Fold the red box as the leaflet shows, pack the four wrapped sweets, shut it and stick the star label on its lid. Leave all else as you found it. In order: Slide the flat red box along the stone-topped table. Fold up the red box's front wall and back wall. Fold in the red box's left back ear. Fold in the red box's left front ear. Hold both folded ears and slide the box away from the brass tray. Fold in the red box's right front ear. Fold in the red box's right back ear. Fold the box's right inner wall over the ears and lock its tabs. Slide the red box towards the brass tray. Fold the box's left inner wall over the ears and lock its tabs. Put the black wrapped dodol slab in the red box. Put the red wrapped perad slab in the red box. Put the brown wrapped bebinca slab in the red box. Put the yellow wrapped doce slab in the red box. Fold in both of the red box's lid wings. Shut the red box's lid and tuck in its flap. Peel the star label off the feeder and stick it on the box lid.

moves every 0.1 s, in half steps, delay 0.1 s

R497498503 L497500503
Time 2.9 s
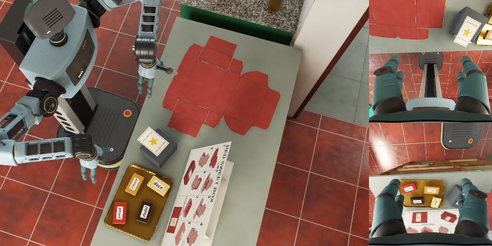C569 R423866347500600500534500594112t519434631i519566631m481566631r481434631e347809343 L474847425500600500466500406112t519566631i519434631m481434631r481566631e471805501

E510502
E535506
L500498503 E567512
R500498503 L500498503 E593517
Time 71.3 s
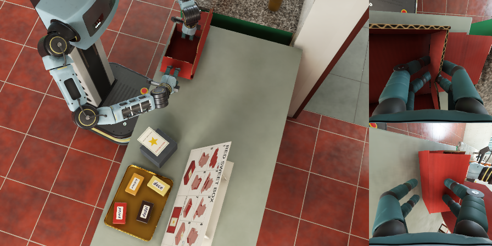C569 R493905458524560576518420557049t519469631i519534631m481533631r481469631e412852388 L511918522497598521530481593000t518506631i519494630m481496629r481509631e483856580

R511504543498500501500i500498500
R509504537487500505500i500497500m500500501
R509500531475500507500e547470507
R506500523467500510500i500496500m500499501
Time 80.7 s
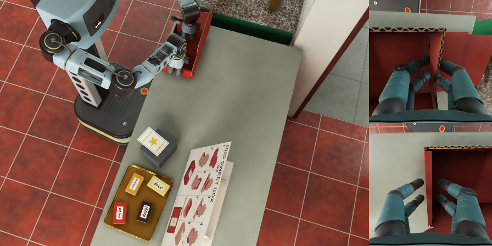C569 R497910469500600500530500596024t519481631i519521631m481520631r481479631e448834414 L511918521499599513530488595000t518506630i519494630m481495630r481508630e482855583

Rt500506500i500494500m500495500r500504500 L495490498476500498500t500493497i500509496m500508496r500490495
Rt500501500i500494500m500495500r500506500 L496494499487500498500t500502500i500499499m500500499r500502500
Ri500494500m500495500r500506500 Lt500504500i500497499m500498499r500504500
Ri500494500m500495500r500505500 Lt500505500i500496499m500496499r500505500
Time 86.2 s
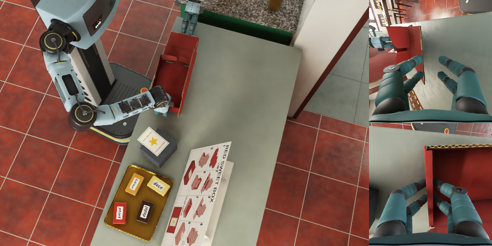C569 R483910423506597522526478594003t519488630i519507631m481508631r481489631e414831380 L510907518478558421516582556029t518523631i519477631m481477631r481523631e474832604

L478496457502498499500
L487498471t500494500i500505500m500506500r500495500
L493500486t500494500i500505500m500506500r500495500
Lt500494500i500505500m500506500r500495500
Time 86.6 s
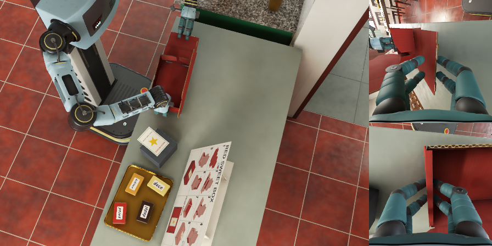C569 R483910423506597522526478594003t519488630i519507631m481508631r481489631e415831380 L505905510480559422515581557021t518518631i519481631m481481631r481519631e474834603

Lt500494500i500505500m500506500r500495500
Lt500494500i500505500m500506500r500495500
Lt500494500i500505500m500506500r500495500
Lt500494500i500505500m500506500r500495500
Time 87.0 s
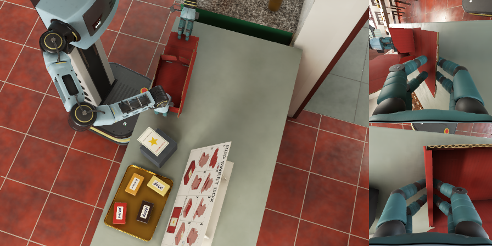C569 R483910423506597522526477594003t519488630i519507631m481508631r481489631e414831380 L505905509480559422515580557008t518511632i519487631m481488631r481513631e474834603

Lt500498500i500505500m500503500r500495500
L497498499502500499500i500505500m500500499r500495500
R499498503492500503500 L497496497512500498500t500496498i500502499m500503498r500499499
R500498506482500504500 L496494495526500495500t500487494i500514493m500517492r500486493
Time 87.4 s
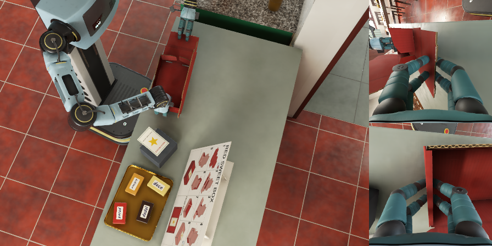C569 R483910423506597522526477594003t519488630i519507631m481508631r481489631e414831380 L505905509480559422515580558002t518508632i519490632m481490632r481509632e474834603

R501500508479500506500 L494494489537500491500t500479488i500527483m500530483r500474484
R501500508481500505500t500520490m500466474 L495496485543500489500t500474484i500535475m500536475r500466476
R500500506482500504500 L494498479545500488500r500468477
R500500506481500505500e533490516 L494498472545500488500
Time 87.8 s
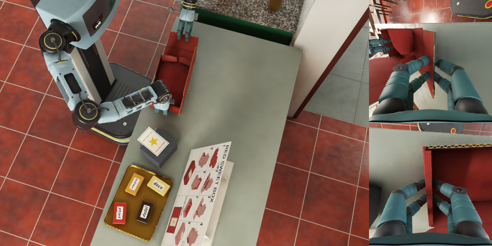C569 R484910423503599513526487595003t519488630i519507631m481508631r481489631e419830382 L504905508482571432518571569000t518506631i519492631m481493631r481507630e476832602

R499500509472502506500 L492494467547500488500
R499500509465502508500 L490488459547498488500m500533476
R499500509463500509500 L488474449547498488500
R501498508467500508500 L486464437547498488500
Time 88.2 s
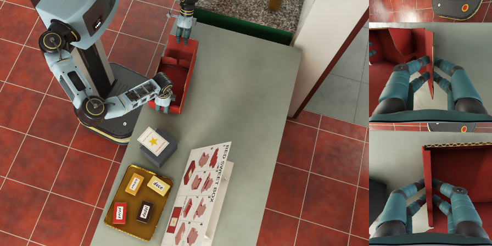C569 R484910424499600497527503596003t519487630i519506630m481507631r481489631e425829385 L503905503487589456523546586000t518506631i519493630m481494631r481506630e480841596

Ri500469478m500467475r500537474 L483462428547500488500
R499498504490500501500 L480468420547500488500
R497500503i500470479m500469476r500538473 L477476419547500488500m500535475r500471480
L477486417547500488500
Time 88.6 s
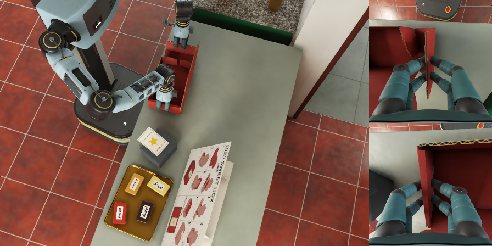C569 R484910424496598482527518595003t519486631i519506630m481506630r481488631e431828389 L501900493494598481525519595000t518504630i519492631m481492631r481504629e489852577

L475498418545500488500t500478487i500535474m500536474r500473482e542502338
L476508421543500489500t500483491i500528482m500529482r500479488e536482351
L481512441529500492500t500494497i500510495m500511495r500493496e524478396
Rt500523489i500471481m500469478 Lt500501500i500499500m500499500r500501500
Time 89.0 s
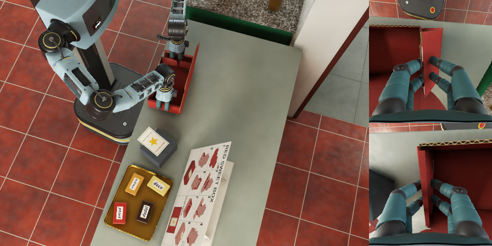C569 R484910424496598482527519594003t519486631i519505630m481506629r481487631e431828389 L498897481502599510525490596000t518505629i519491632m481491632r481504628e497854551

Lt500502500i500497499m500497499r500502500
Lt500503500i500496499m500497499r500503500
Lt500513500i500490498m500490497r500514501
Lt500515501i500490498m500490497r500517502
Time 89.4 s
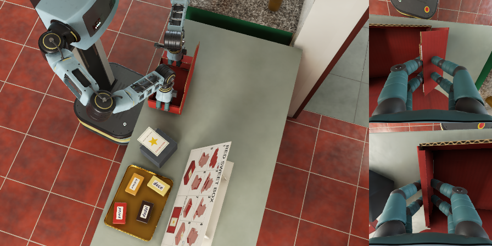C569 R484910424496598482527518595003t519486631i519506630m481506629r481487631e431828389 L497898476504598517525482595007t518509630i519485632m481486633r481508629e498853543

Lt500515501i500493499m500492498r500518502
L496500501498500501500t500509501i500498500m500498500r500514501
Lt500503500i500502500m500502500r500503500
L499496503496500501500t500493498i500509498m500509498r500489498
